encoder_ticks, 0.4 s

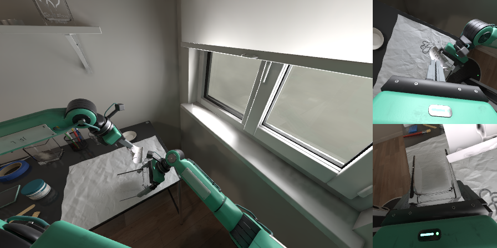R joints 35 -12 -57 81 72 -77 124, 381 311 35, -44 71 -55, 85 53 0, 110. L joints -7 91 17 134 -86 72 12, 436 355 217, 33 -25 -91, -55 -84 4, 2. Torso joints 537. Camera 138 25 603, 78 20 -60, 25 -97 0
2447,1913,1402,2975,2862,1174,3458,110,1966,3079,2238,3575,1068,2868,2187,2,537

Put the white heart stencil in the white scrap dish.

2451,1920,1408,2985,2867,1165,3462,110,1935,3107,2200,3441,1010,2803,2221,0,537
